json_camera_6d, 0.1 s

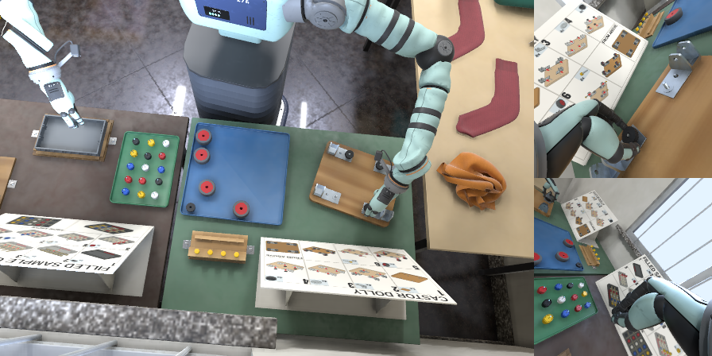R -469 -141 915, 0 47 88, 38 81 -44, 0, tips 12 34 104, 18 42 105, 4 41 105. L 302 87 1079, -4 31 95, 51 -81 29, 14, tips 14 -21 104, 13 -60 105, 6 -36 60. Base. Camera 1065, 6 -32 -94
{"right": {"position": [-0.469, -0.141, 0.915], "rotation": [0.925, -0.337, 0.176, 0.380, 0.814, -0.439], "gripper": 0.000, "thumb": [0.012, 0.034, 0.104], "index": [0.018, 0.042, 0.105], "middle": [0.004, 0.041, 0.105]}, "left": {"position": [0.302, 0.087, 1.079], "rotation": [-0.860, -0.496, 0.121, 0.508, -0.812, 0.288], "gripper": 0.014, "thumb": [0.014, -0.021, 0.104], "index": [0.013, -0.060, 0.105], "middle": [0.006, -0.036, 0.060]}, "base": [0.000, 0.000, 0.000]}

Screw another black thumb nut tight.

{"right": {"position": [-0.469, -0.141, 0.914], "rotation": [0.925, -0.337, 0.176, 0.380, 0.814, -0.440], "gripper": 0.000, "thumb": [0.013, 0.038, 0.103], "index": [0.017, 0.039, 0.105], "middle": [0.004, 0.040, 0.105]}, "left": {"position": [0.299, 0.086, 1.078], "rotation": [-0.979, -0.204, 0.005, 0.195, -0.926, 0.323], "gripper": 0.008, "thumb": [0.013, -0.027, 0.103], "index": [0.013, -0.055, 0.105], "middle": [0.006, -0.036, 0.061]}, "base": [0.000, 0.000, 0.000]}
